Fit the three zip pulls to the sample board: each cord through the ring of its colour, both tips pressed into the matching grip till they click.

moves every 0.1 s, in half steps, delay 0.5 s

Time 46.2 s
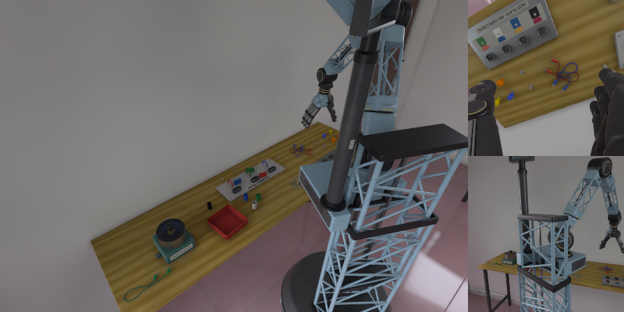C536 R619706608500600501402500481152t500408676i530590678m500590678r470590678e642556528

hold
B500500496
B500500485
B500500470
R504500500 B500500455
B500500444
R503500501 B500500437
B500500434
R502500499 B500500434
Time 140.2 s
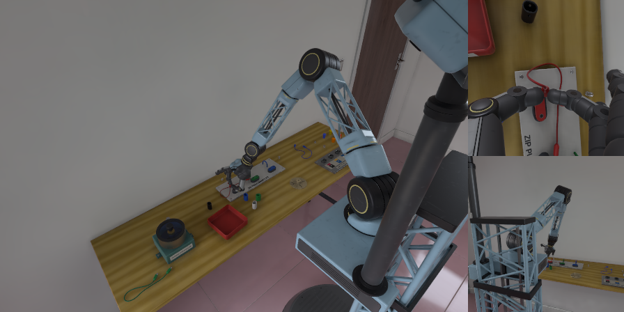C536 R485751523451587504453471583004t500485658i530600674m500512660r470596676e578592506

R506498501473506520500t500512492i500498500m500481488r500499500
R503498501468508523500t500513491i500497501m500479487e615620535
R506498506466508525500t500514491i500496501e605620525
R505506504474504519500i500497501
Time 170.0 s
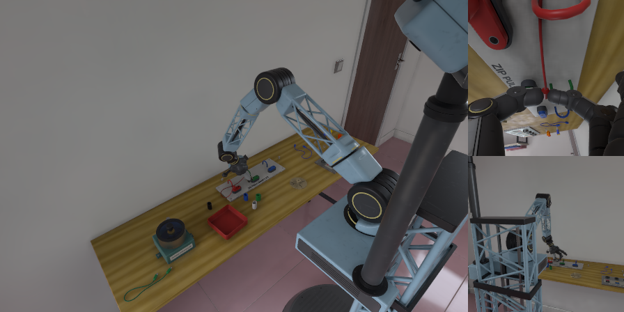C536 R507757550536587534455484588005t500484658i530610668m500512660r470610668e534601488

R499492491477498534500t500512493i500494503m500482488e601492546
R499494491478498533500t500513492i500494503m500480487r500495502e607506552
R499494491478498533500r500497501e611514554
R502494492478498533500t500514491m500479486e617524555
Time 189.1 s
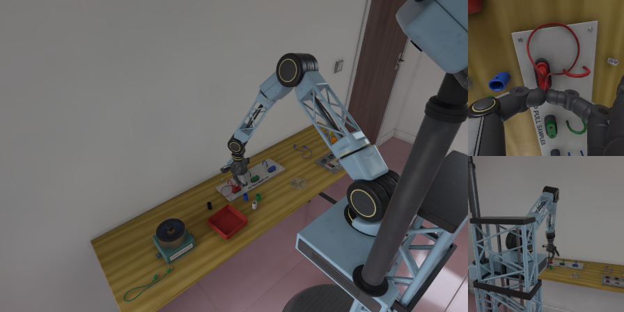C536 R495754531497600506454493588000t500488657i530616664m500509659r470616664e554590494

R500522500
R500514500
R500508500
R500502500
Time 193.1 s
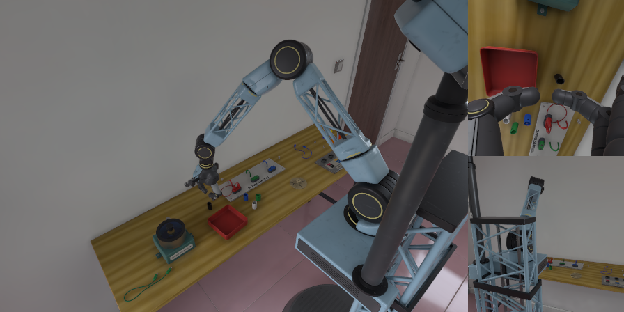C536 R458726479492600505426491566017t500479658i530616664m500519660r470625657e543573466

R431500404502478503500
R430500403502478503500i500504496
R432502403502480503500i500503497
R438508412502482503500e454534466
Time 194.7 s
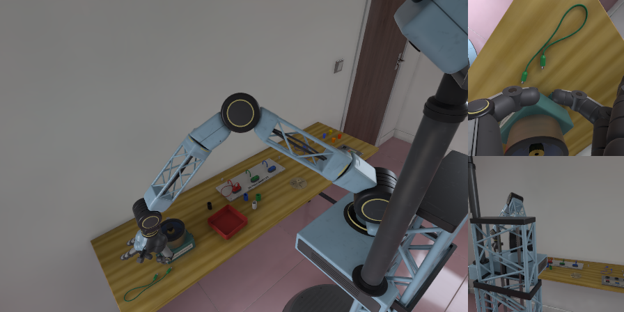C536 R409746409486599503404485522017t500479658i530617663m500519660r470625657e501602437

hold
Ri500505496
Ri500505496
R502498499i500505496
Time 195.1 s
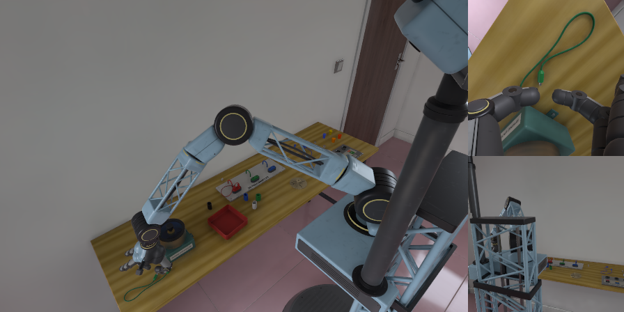C536 R407755406485599503403485521017t500479658i530615665m500519660r470625657e497609433

R503496501i500505496
hold
hold
R500500500i500502498
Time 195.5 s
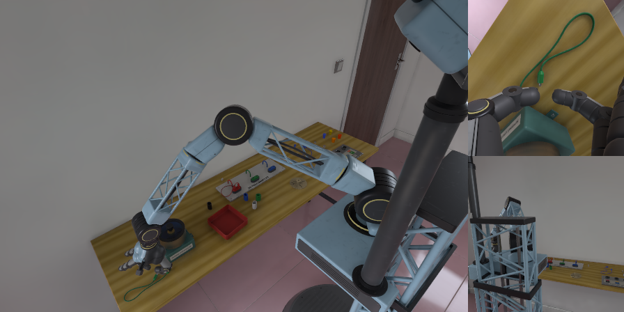C536 R407755406485599503403484521017t500479658i530618663m500519660r470625657e497608433

hold
R500504500
R501512497500502500500
R501524494e491516497
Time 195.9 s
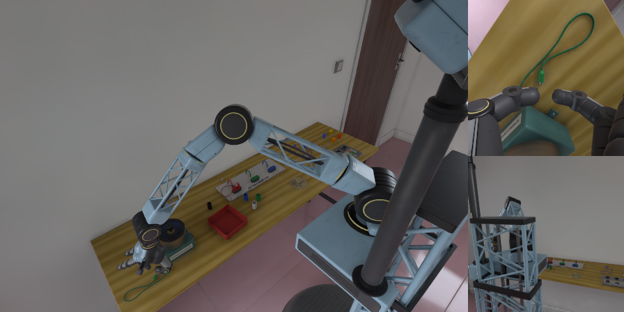C536 R407755406484599503403484521017t500479658i530623658m500519660r470625657e497608433

R502536492500504500500e486524493
R500540493e483528489
R501536494e487524492
R503528498e491518494
R501518502e495510496
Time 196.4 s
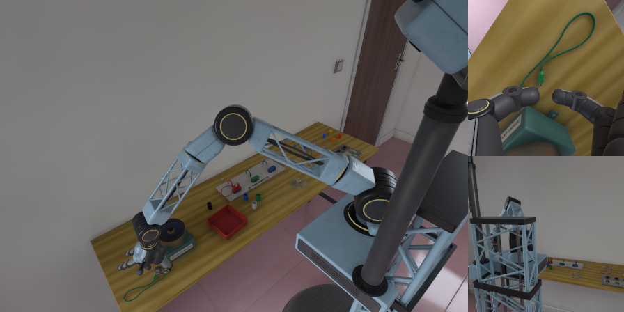C536 R407756406485599503404484521017t500479658i530623659m500519660r470625657e497609433

R500510500e496508498
Re497504499
hold
hold
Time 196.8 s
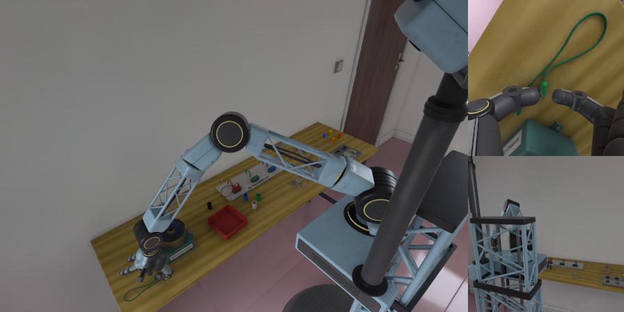C536 R407764404485599503404485523017t500479658i530623659m500519660r470625657e494614431

hold
hold
hold
hold
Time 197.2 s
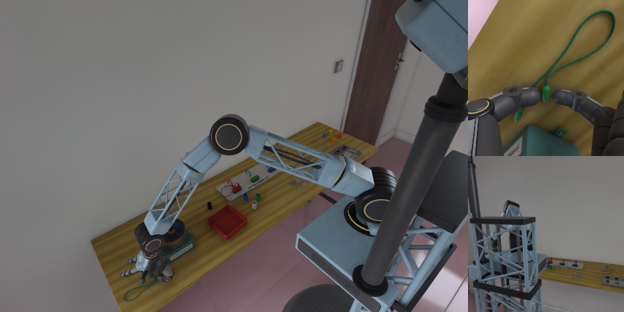C536 R407766404485599503404485523016t500479657i530623659m500519660r470625657e493616431

Rt500502501i500502498m500496500
Rt500504501m500495500
Rm500495500
Rt500504501m500495500
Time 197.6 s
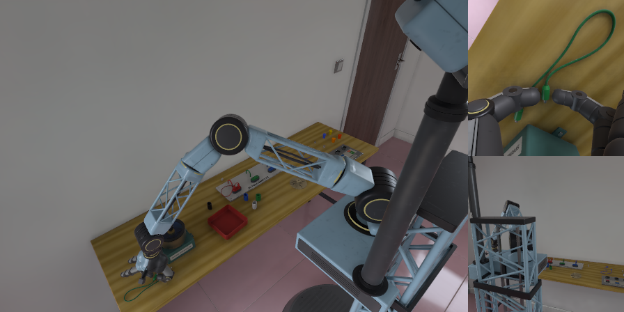C536 R407766404485599503404485523016t500480657i530623659m500519660r470625657e493616431

R500502500t500503501m500495500
Rt500503501m500495500
Rt500499500m500498499
Rt500502499i500500499m500495497r500498502
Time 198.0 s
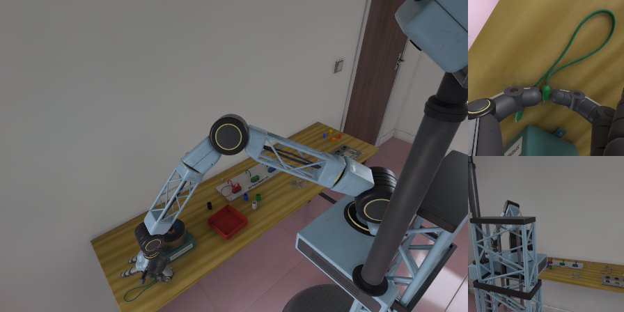C536 R407766404485599503404485523010t500482657i530622659m500516660r470625657e493616431

Rt500503498i500496503m500494496r500493506
Ri500494505m500494497r500491508
Ri500495504r500491507
Ri500497502r500493505
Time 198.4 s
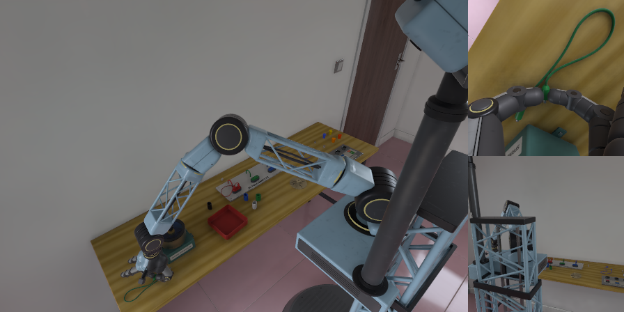C536 R407766404485599503404484523004t500484658i530622659m500512661r470625657e493615431

Rr500495503
hold
Ri500501499r500503498
hold
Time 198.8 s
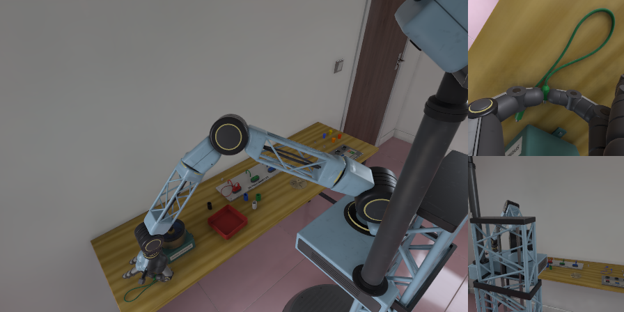C536 R407766404485599503404484523004t500484658i530614666m500512660r470618663e493616431

hold
hold
R500494500
R500482500500502500500
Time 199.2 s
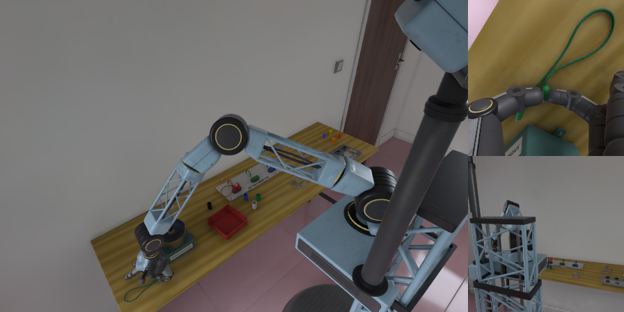C536 R407766404485599503404484523004t500484658i530608670m500512660r470606671e493616431

R501458502500506500500
R501432502499512498500
R504410502497520499500
R505398504496526498500e536436508
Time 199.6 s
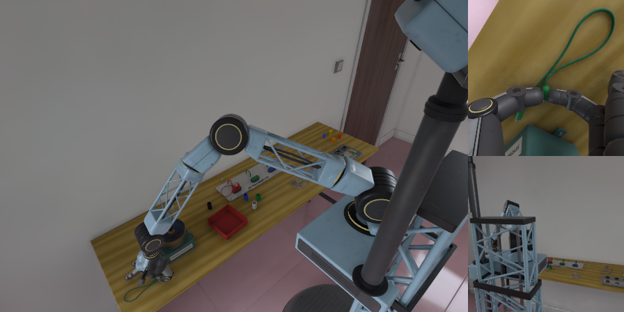C536 R407766404485599503404484523004t500484658i530606672m500512660r470609669e493616431

R505388504495532496500e539436508
R506386506493534497500e539438506
R505386504493534497500e540438500
R505384504495534496500e540442496
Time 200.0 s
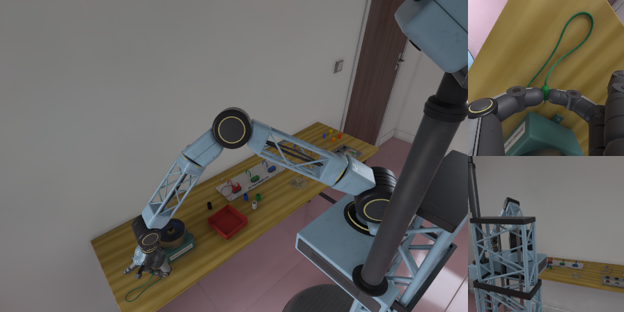C536 R407755404485599504406485529004t500484658i530606672m500512660r470610669e496610431

R505384504495534496500e539444494
R506384506495536496500e540448491
R508382509495540496500e541450490
R511380510495546496500e542450487
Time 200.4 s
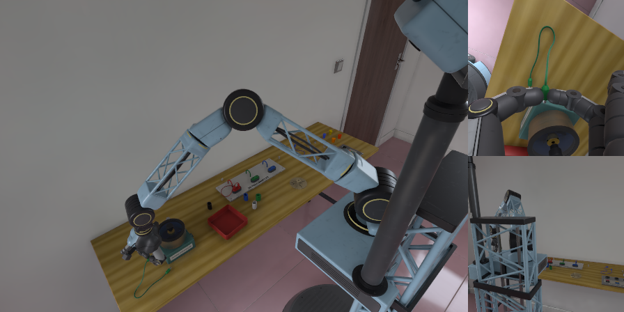C536 R408732405487599503415487551004t500484658i530606672m500512660r470610669e504595432

R517378511497552495500e542450484
R519376511496556493500
R520376516494558494500
R523380521496558493500
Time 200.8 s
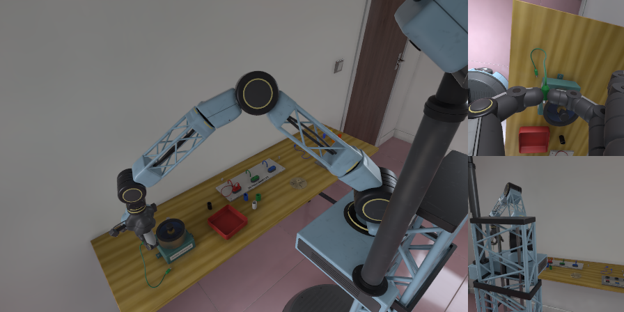C536 R410707406490599502432491572004t500484658i530606672m500512660r470610669e513583430

R531392530497556495500
R541408540497552495500
R551424553498548494500
R555436562500546496500
